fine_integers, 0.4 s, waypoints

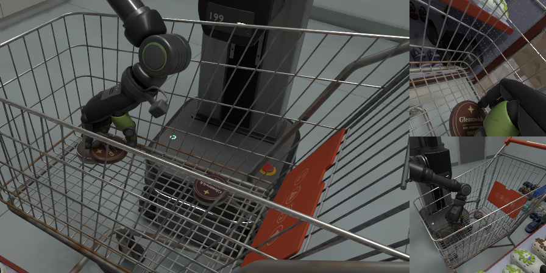R 437 -106 510, 0 2 -100, 36 -93 -2, 46, tips 16 5 113, 17 85 113, 6 50 63, -12 47 58, -25 44 53. Camera 917 255 1017, -73 -26 -63, -39 92 8
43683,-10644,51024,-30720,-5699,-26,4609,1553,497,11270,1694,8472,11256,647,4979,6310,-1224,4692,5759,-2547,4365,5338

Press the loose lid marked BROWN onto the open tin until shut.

39833,-16482,51766,-31266,484,12,3127,1638,1614,11285,1706,8138,11254,643,4979,6299,-1226,4698,5736,-2533,4365,5336
